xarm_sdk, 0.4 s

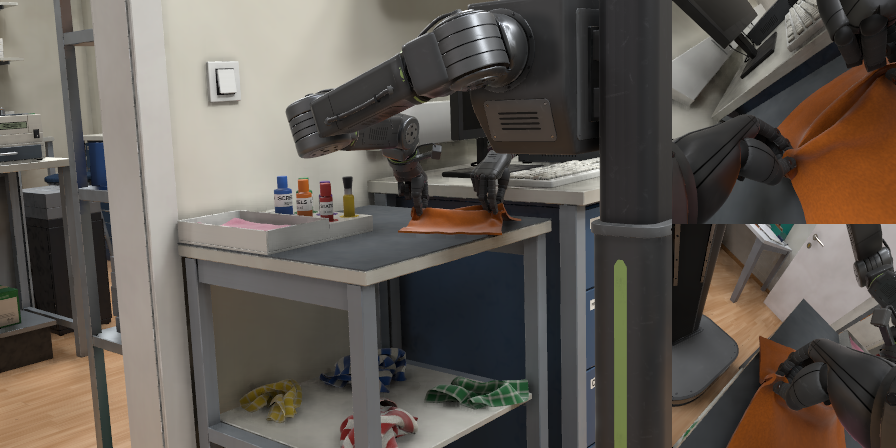R 313 -209 840, 0 -1 -100, -2 100 -1, 0, tips 15 38 101, 19 51 105, 5 47 104, -8 36 47, -18 35 42. L 459 -142 832, 0 0 -100, -42 91 0, 0, tips 16 -37 102, 21 -52 106, 5 -46 104, -9 -36 47, -18 -35 43. Base. Camera -671 1260 1095, 69 -71 -15, -72 -69 -5
right.set_servo_cartesian([313.1, -209.1, 839.6, -179.6, 0.0, -179.0])
right.set_gripper_position(0)
right.move_thumb(14.7, 37.7, 101.5)
right.move_index(19.5, 51.0, 105.1)
right.move_middle(4.6, 46.8, 103.5)
right.move_ring(-8.3, 36.3, 47.0)
right.move_little(-18.2, 35.0, 42.5)
left.set_servo_cartesian([459.5, -142.0, 832.1, -179.9, 0.0, -155.4])
left.set_gripper_position(0)
left.move_thumb(15.9, -37.2, 101.9)
left.move_index(20.6, -51.6, 105.7)
left.move_middle(4.8, -46.4, 103.9)
left.move_ring(-8.9, -36.3, 47.3)
left.move_little(-18.4, -35.2, 43.2)
base.move(0.0, 0.0, 0.0)

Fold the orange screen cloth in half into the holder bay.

right.set_servo_cartesian([312.8, -204.5, 901.8, -179.7, -0.1, -175.1])
right.move_thumb(19.6, 70.6, 77.5)
right.move_index(16.3, 28.1, 94.0)
right.move_middle(4.3, 29.6, 93.1)
right.move_ring(-8.4, 36.5, 46.9)
right.move_little(-17.7, 34.6, 42.8)
left.set_servo_cartesian([463.9, -142.5, 898.1, -180.0, -0.1, -157.7])
left.move_thumb(19.5, -70.9, 77.6)
left.move_index(15.6, -26.8, 93.7)
left.move_middle(3.9, -29.4, 93.6)
left.move_ring(-8.6, -36.1, 47.0)
left.move_little(-17.9, -34.3, 43.8)
